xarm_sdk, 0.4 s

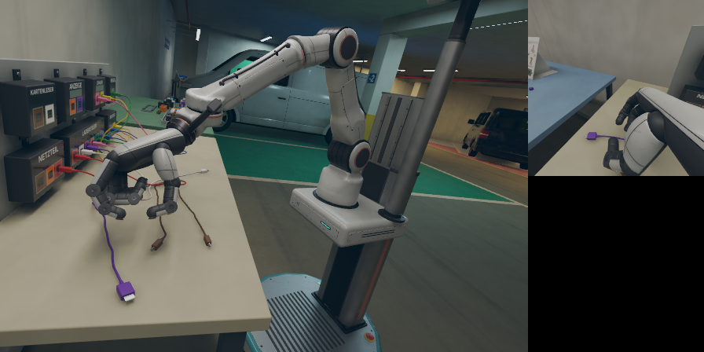R 756 199 937, 6 56 -83, 100 -5 4, 17, tips 24 39 155, 25 93 157, 8 61 105, -14 58 94, -31 56 85. Base. Camera 808 677 1210, -50 -81 -31, -86 47 18
arm.set_servo_cartesian([756.3, 198.9, 936.9, 177.1, -34.3, 88.7])
arm.set_gripper_position(104)
arm.move_thumb(24.3, 39.3, 154.9)
arm.move_index(24.5, 93.3, 156.9)
arm.move_middle(8.4, 61.4, 105.5)
arm.move_ring(-14.0, 57.6, 93.8)
arm.move_little(-30.5, 55.6, 84.7)
base.move(0.0, 0.0, 0.0)

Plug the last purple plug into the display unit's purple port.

arm.set_servo_cartesian([766.6, 249.3, 905.6, 179.8, -32.2, 102.4])
arm.set_gripper_position(103)
arm.move_thumb(24.3, 39.9, 154.9)
arm.move_index(24.3, 92.8, 156.8)
arm.move_middle(8.3, 61.4, 105.6)
arm.move_ring(-14.1, 57.6, 93.5)
arm.move_little(-30.2, 55.7, 84.8)
